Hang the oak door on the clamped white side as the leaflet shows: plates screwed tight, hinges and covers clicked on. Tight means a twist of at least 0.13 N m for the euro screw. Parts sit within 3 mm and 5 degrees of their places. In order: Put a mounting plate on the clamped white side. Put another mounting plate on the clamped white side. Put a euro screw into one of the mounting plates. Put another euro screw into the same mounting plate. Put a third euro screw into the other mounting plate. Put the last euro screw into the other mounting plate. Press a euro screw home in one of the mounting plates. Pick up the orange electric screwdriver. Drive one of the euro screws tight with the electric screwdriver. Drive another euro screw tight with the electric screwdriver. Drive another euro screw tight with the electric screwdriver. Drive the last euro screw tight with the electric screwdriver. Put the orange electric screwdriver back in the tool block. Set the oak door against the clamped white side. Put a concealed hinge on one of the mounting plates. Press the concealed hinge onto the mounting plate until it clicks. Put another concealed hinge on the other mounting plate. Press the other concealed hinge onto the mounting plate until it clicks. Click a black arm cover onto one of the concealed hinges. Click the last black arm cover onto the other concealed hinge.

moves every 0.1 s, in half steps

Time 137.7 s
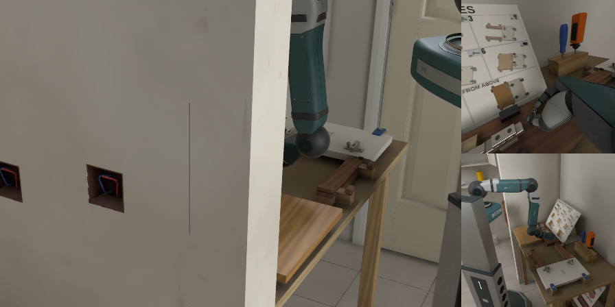C524 R501697647429568482477502597009t515530624i515564625m506544574e542574633

hold
R500502500
Rt500500501
hold
R500500500500500500500
Rt500501500i500499500m500500499
Rt500502499i500498500m500500498
Rt500501499
hold
Rt499498500i499502500m500500502
Rt499503501i500497501
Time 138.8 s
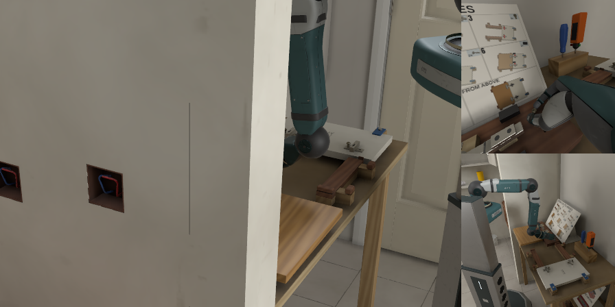C524 R501697648429568482477502597007t516531624i516562625m506544573e542575633

R502500499
Ri501496500
Rt500506500i501492500
Rt500506500
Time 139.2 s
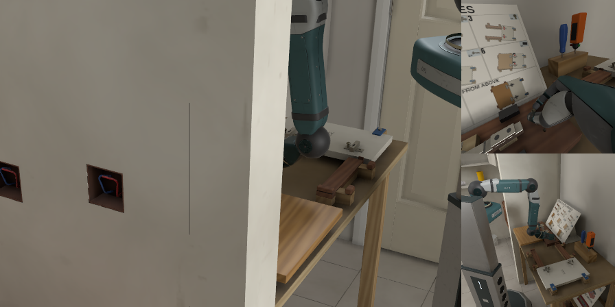C524 R501697647429568482477502597002t516534625i516558626m506544574e542575633

Rt500502499i500497499
Rt500502499i501497498m500500498
Ri501497498
Rt500503499i500499498m500500497
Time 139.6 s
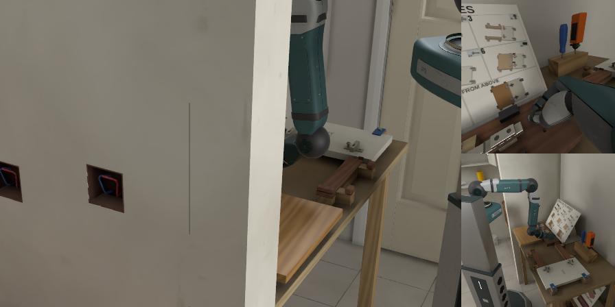C524 R501697648429568482477502597001t516534625i516556627m506544573e542575633

hold
hold
hold
hold
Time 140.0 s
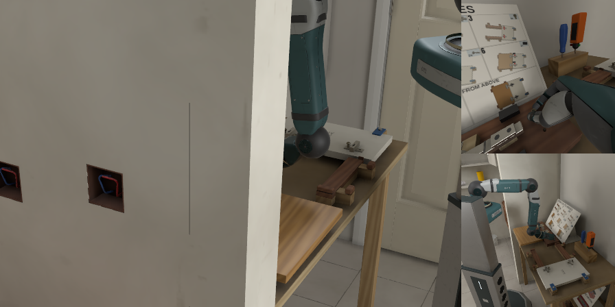C524 R501697647429568482477502597001t516535625i516558625m506544571e542575633

R500496500
R500492500
hold
hold
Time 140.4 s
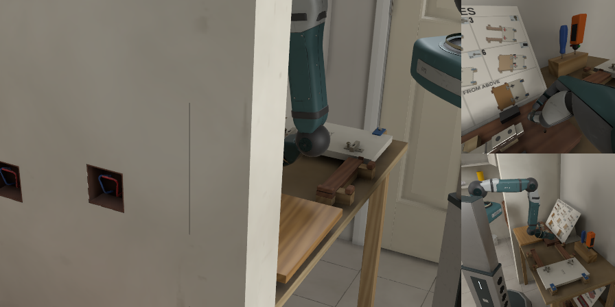C524 R501696647429568482477502597001t516535625i516558625m506544571e542574633

hold
hold
R500494500
R500490500
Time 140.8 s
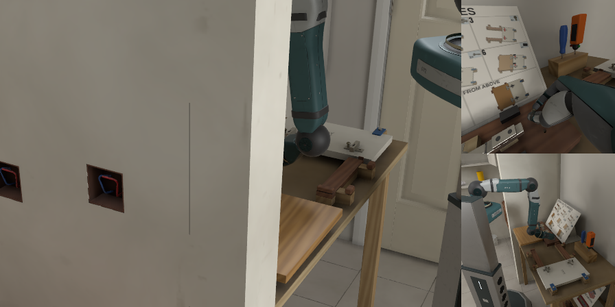C524 R501695647429568482477502597001t515535625i516558625m506544571e542573633

R500488500
R503484501
R518462509500504500500
R535444518500508500500
